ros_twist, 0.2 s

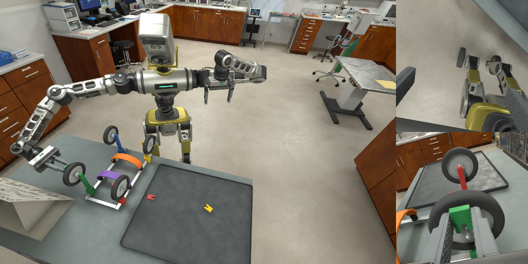R 399 -486 194, 46 85 -25, 88 -47 0, 23. L 267 240 388, 0 0 -100, 0 -100 0, 110. Base. Camera 1003 -51 883, -71 19 -67, 22 97 5

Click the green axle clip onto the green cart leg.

right_twist: {linear: {x: 0.009, y: 0.013, z: -0.030}, angular: {x: 0.00, y: 0.00, z: 0.00}}
right_gripper: {position: 0.000}
left_twist: {linear: {x: 0.000, y: 0.000, z: 0.000}, angular: {x: 0.00, y: 0.00, z: 0.00}}
left_gripper: {position: 0.110}
cmd_vel: {linear: {x: 0.000, y: 0.000}, angular: {z: 0.00}}
